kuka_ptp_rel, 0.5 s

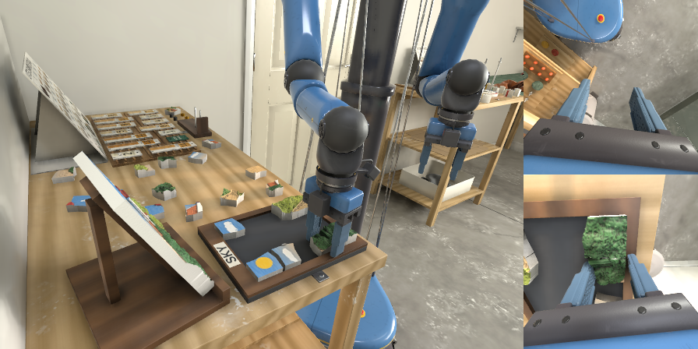R joints -29 30 63 0 -93 55, 544 43 32, 0 0 -100, 43 90 0, 50. L joints 8 -34 143 0 -109 -9, 219 236 91, 0 0 -100, 0 100 0, 60. Torso joints 766. Base. Camera 1062 122 416, -83 -35 -44, -41 91 5

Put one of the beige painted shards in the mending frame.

R: PTP_REL {A1 4.09, A2 -4.32, A3 12.56, A4 -1.26, A5 -7.48, A6 -2.85}
R: GRIP(60.8)
L: PTP_REL {A1 -0.41, A2 -0.02, A3 0.05, A4 -0.06, A5 -0.02, A6 0.40}
